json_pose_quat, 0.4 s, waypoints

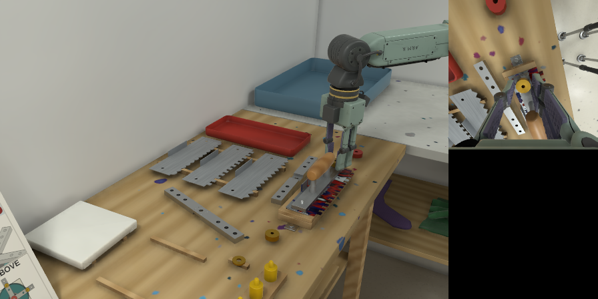R 590 11 880, 0 0 -100, -99 12 0, 32. Base. Camera 67 890 1366, 65 -63 -43, -70 -71 0
{"arm": {"position": [0.590, 0.011, 0.880], "rotation": [0.002, -0.662, 0.749, -0.001], "gripper": 0.032}, "base": [0.000, 0.000, 0.000]}

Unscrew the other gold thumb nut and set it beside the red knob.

{"arm": {"rotation": [0.002, -0.798, 0.603, -0.001], "gripper": 0.000}}
